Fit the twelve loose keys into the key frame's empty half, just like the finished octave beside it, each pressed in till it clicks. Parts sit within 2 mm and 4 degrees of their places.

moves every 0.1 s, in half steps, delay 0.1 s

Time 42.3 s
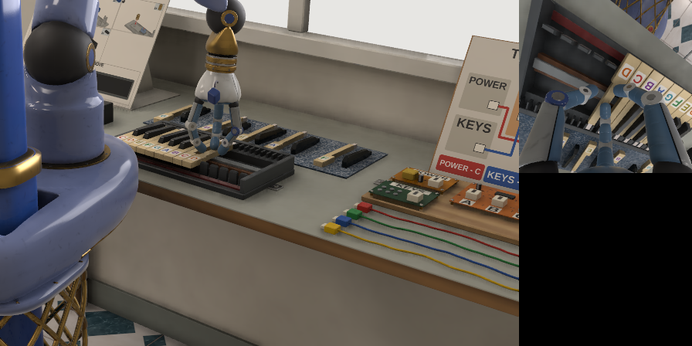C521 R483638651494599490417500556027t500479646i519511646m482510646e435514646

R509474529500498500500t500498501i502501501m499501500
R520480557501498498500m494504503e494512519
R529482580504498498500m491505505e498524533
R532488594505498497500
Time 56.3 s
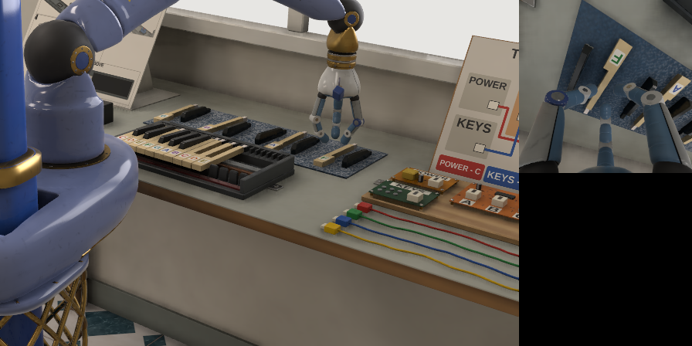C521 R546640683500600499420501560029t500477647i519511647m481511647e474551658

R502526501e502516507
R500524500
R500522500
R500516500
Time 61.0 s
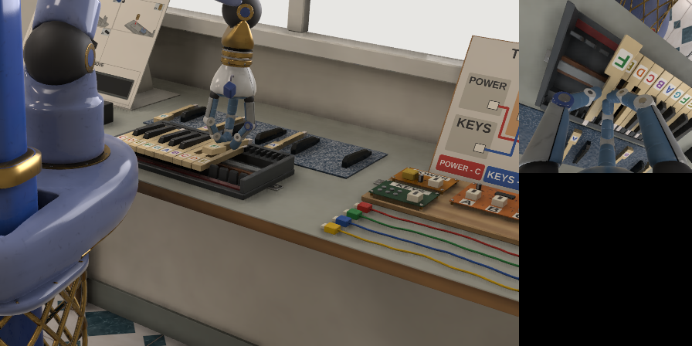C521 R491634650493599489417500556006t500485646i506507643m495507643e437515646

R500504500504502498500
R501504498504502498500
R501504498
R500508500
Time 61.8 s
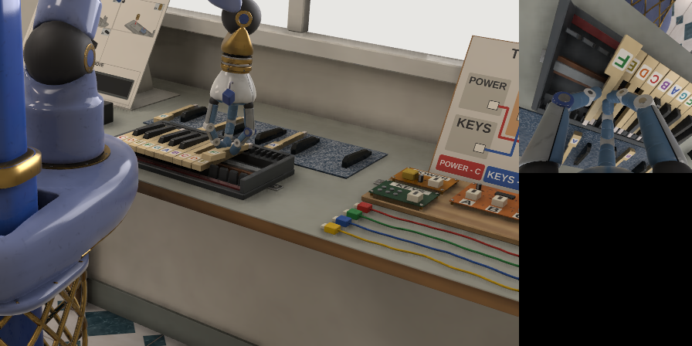C521 R491637650493599492418499558006t500485646i506507643m495507643e439515646

hold
R500502500
hold
hold
hold
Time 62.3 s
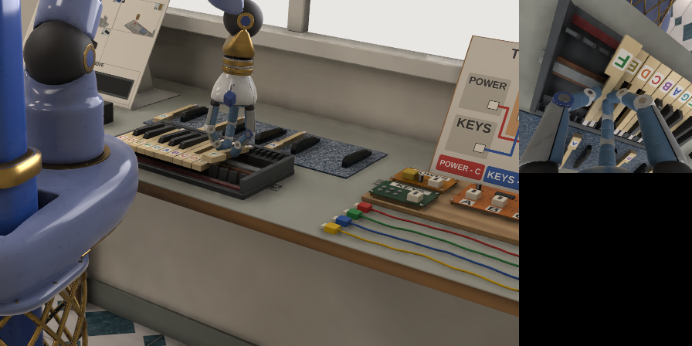C521 R491638650493599491418499558006t500485646i506507643m495507643e440516647

R500502500t500512494i489492493m510492493
Rt500501500i499500500m501500500
Rt500499500i501500500m499500500
R499500502t500499500i501501500m499501500
Rt500499499i501501499m498501499
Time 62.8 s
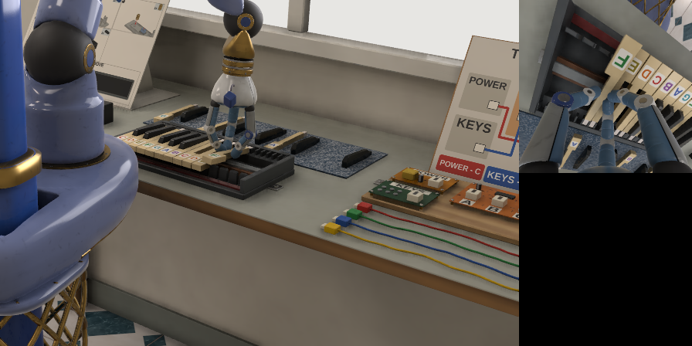C521 R491638650493599491418499558009t500483647i507508644m494508644e440517647

Rt500498499i502501499
R500496500t500495499i507502501m493502501
R500492500i509502502m491502503
R500486500t500498500i508502502m491501503
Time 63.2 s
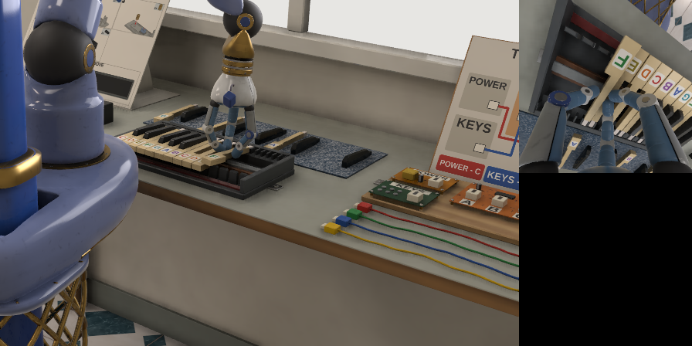C521 R491638650493599491418499558015t500480646i510509644m491510643e440516647

R501482496498500499500i505501502m494501502
R505484485498498499500i503500501m496500501
R508488478i502500501
R508496478498498499500
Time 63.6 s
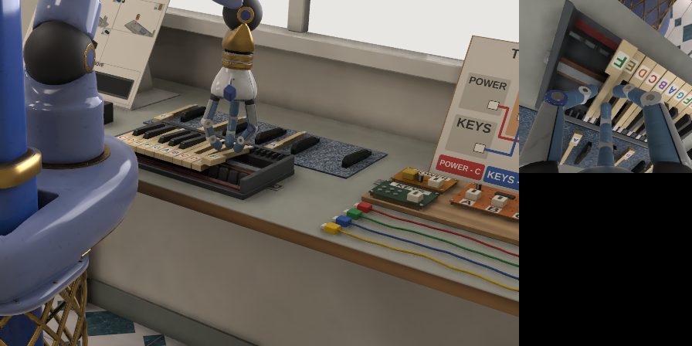C521 R491635649493599490418500557026t500478646i518511646m482511646e439515645

R504500483
R502502491
hold
R500500500
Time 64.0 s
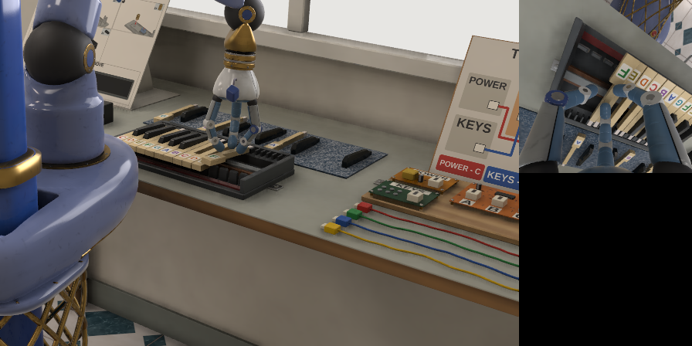C521 R492635645494599490417501556027t500478646i519511647m481511646e439514644

hold
hold
R501506498500498500500
R501510498
R500512500
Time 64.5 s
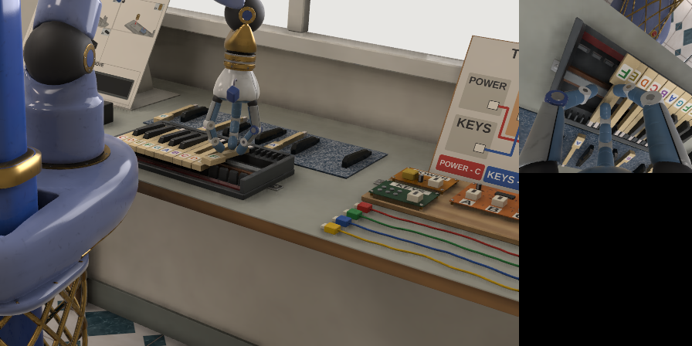C521 R492635645494599490417501556027t500478646i519511647m481511646e440514644

R499514502502500501500e504508511
R497516500m499501501
R497518500
R497520500i500502500m497503502
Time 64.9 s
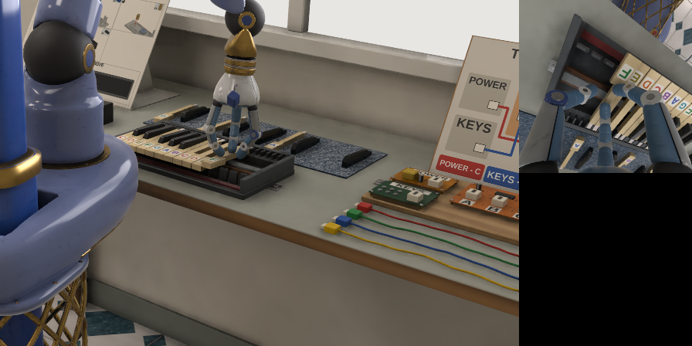C521 R492637645494599491417500556026t500478646i519510646m483509645e441515646

R497520500m497504503
Rm495505504
R497514497m494506505
hold
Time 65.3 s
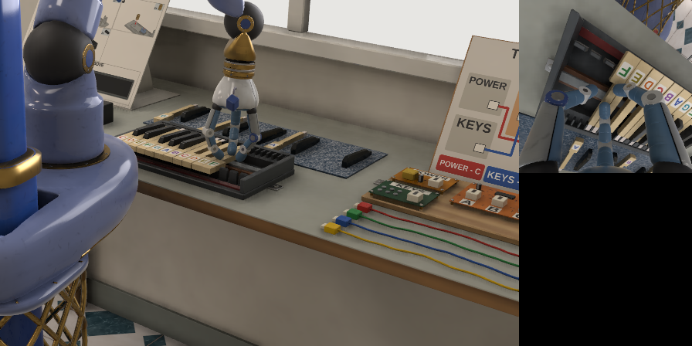C521 R492639646494599491417500556025t500478646i520510646m484508643e441516646

Rm493507506
Ri499501501m492508506
Rm491509507
R497510497
R497492497i499502501m490510507
R497472500i500501500m489511507
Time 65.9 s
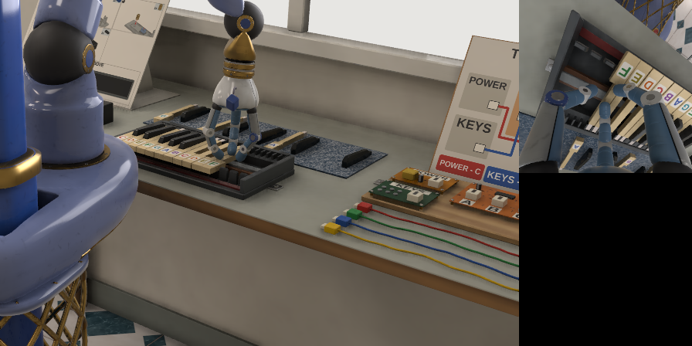C521 R492638646494599491417500556026t500478646i519511647m483508645e441516646

R494468513
R487476531i500499499m501498498
R477482560501500498500m506494496
R469482585501498498500m506494496e462504517
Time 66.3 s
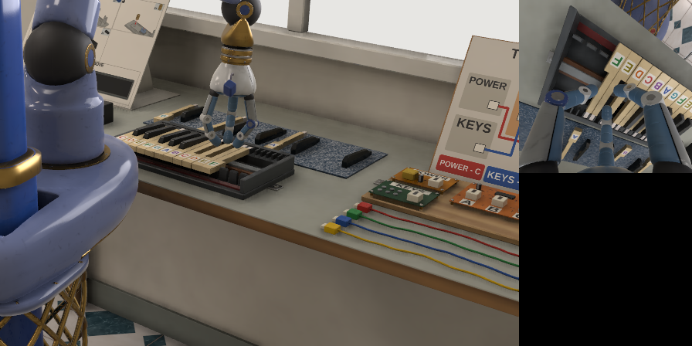C521 R490632650494599491417500556032t500478646i519511646m476516650e437513644

R463488598503498500500e461512527
R461496604503498500500
R462500602504498498500
R462500602
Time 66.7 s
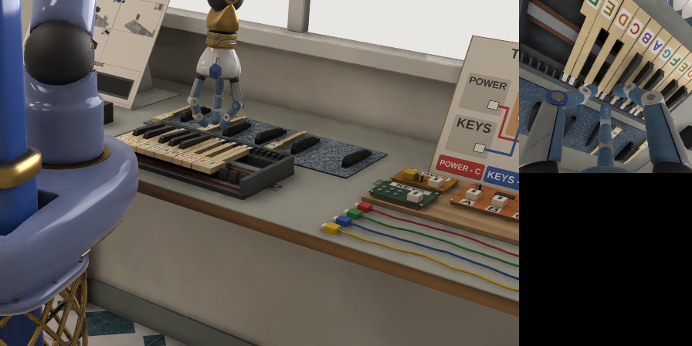C521 R482630672496600492416501554028t500478646i518511646m480512647e429516649

R461500601504498498500
R462500602e474528533
R462500602506498500500e476534534
R462500602e481534534
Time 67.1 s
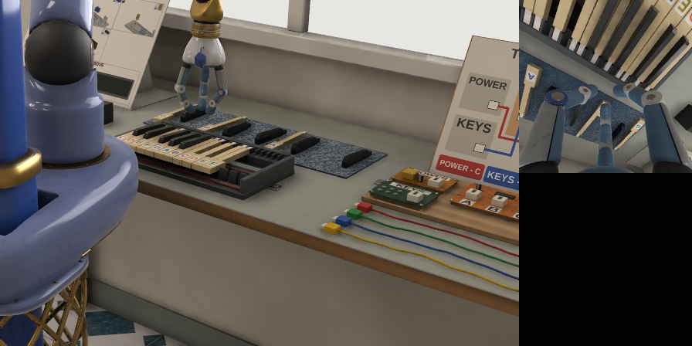C521 R474630695497600493416501553028t500478646i518511646m480512647e423521656

R462500602506498500500e484536534
R462500602
R462502602504498498500
R463504601
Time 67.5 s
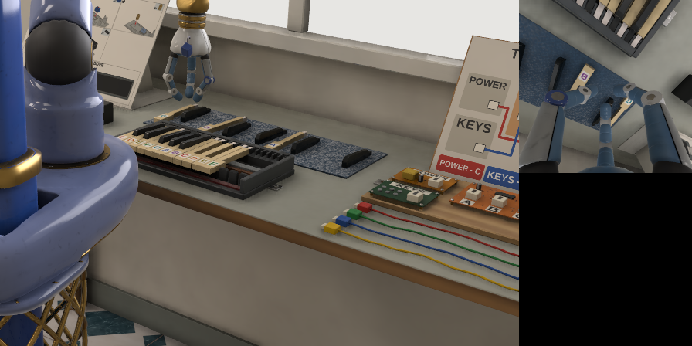C521 R466630717498600495415501552028t500478646i518511646m480512647e420530664

R463514598504498498500
R468522592507498498500
R475526568
R488526542
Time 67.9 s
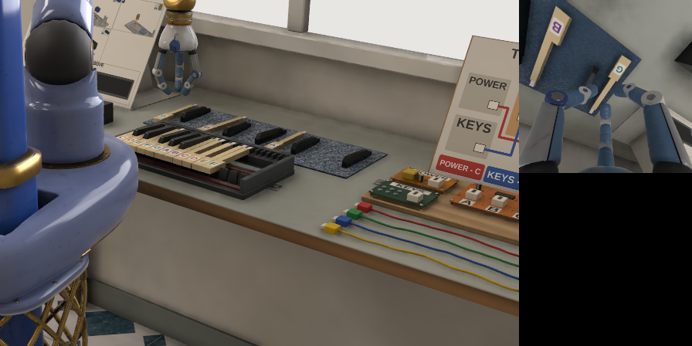C521 R459634738500600497414501551028t500478646i518511646m480512647e420543672

R496524520
R500522506e495516506
R500514500e495508503
R500508500
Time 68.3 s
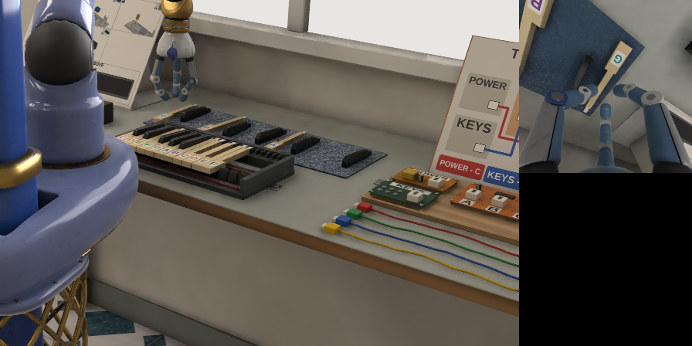C521 R457639742500600498414501551028t500478646i518511646m480512647e420549675

R503504500
hold
hold
hold
R504506501501500498500
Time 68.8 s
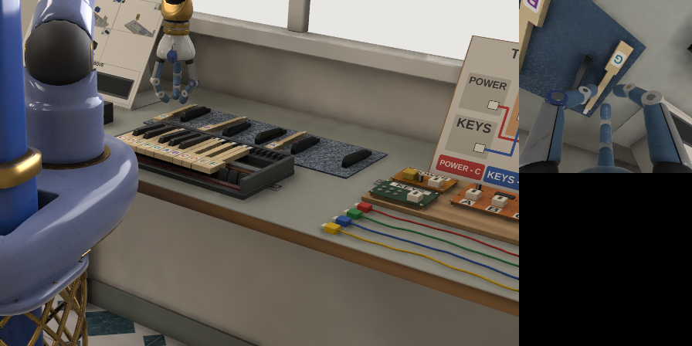C521 R458640742500600499414500551028t500478646i518511646m480512647e420550676

R509514505503502500500
R506520505
R503524503
R502526501501500498500
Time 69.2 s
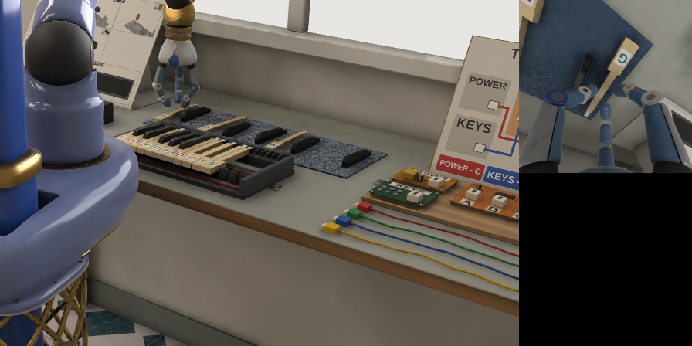C521 R459643743500600500415500552028t500478646i518511646m480512647e421551676

R503522500
R500516500
R500510500
R500506500
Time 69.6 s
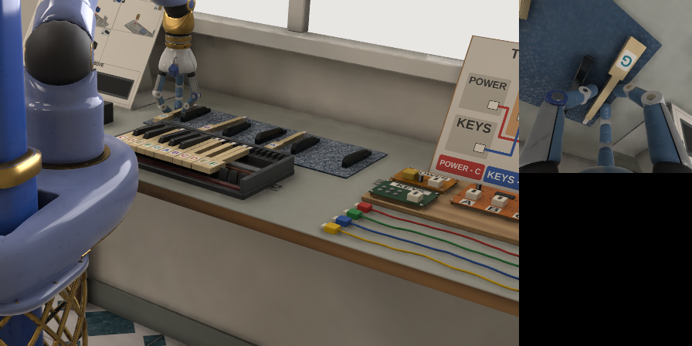C521 R459648743500600500415500552028t500478646i518511646m480512647e421553677

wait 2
Rt500504500i497498500m504497500
hold
Rt500504500m504497500
Rt500504500i497498500m504497500
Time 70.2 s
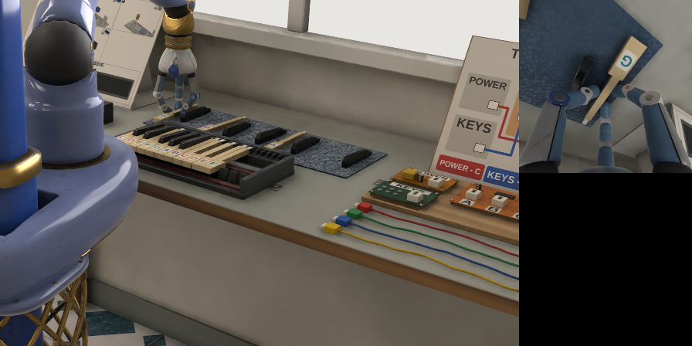C521 R459648743500600500415500552022t500481646i516510646m483510647e421554677

Rt500504500i497498500m504497500
Rt500500501i497498500m505497500
Rt500499500i501500500m505497500
Rm506497499
Rt500506498i495497498m506497497
Rt500516493i483490491m516491490
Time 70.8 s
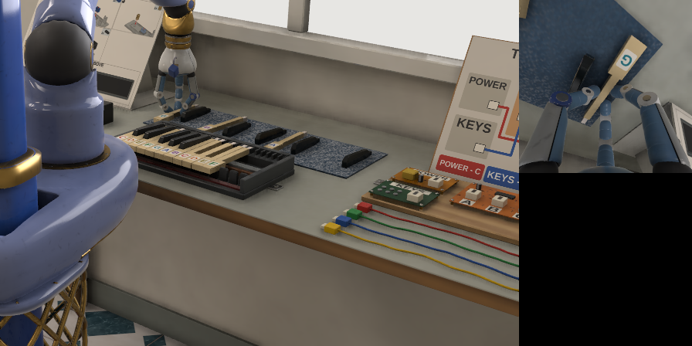C521 R459647743500600501415500552018t500482647i515509646m487508647e421554677

Rt500523488i475485483m523485482
Rt500524486i477484483m522483482
R498496499t500525486i483485486m517483485
R498486499t500523487
